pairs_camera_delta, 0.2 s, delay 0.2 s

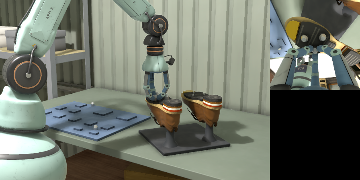R 72 21 1426, 1 97 22, 25 21 -94, 12, tips 0 -14 146, 12 8 146, -12 8 146. Base. Camera 1295, -1 -97 -23

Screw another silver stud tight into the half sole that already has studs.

position x=+0 y=+0 z=+1 rotation rx=+0.9 ry=+49.2 rz=+11.3 grip=-12 thumb thumb_x=+0 thumb_y=+12 thumb_z=-6 index index_x=-15 index_y=-9 index_z=-8 middle middle_x=+14 middle_y=-10 middle_z=-9 | base forward=+0 left=+0 turn_left=+0.0
